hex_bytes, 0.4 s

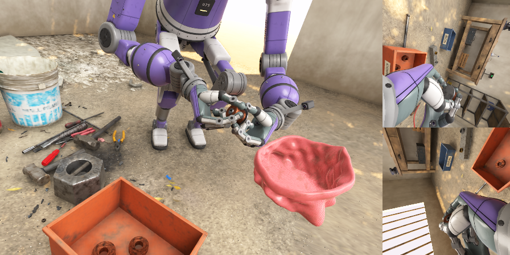R 130 184 383, 79 -34 -52, -21 64 -74, 1, tips 19 35 122, 18 56 123, 7 46 61, -10 43 56. L 138 204 399, -82 -51 -25, 18 -65 74, 17, tips 16 -25 124, 15 -71 125, 7 -43 64, -10 -41 57. Camera 652, 9 52 85, 99 -16 0

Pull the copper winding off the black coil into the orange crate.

7E17FE7E4800800800FFF7E46B78AB7E38DB87680080D7FA800800800800800800800800800F9780F8047FF8008008008007E97F08007F57F3
